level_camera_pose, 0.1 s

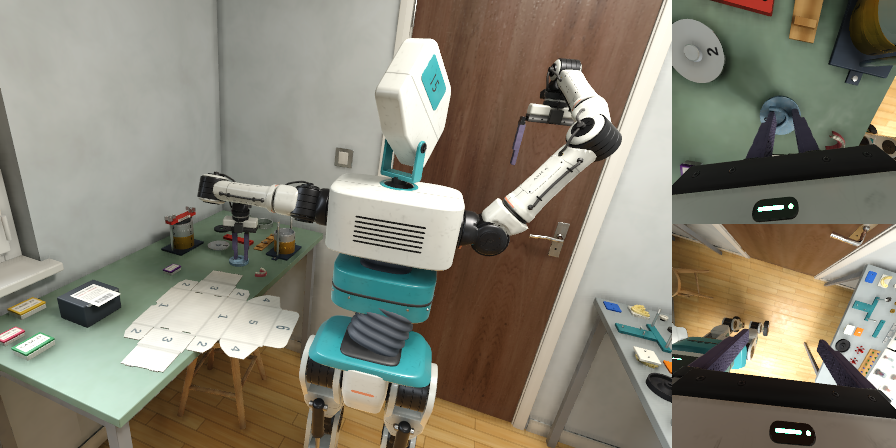R 626 208 1120, 0 100 0, 97 0 -24, 128. L -326 738 1385, 0 100 0, 100 0 0, 30. Base. Camera 1566, 3 38 93, 100 -9 0
R656552530500600500597500476128 L419684596500600500600500500030 B500500500

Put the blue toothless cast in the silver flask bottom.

L419685596500600500600500500030
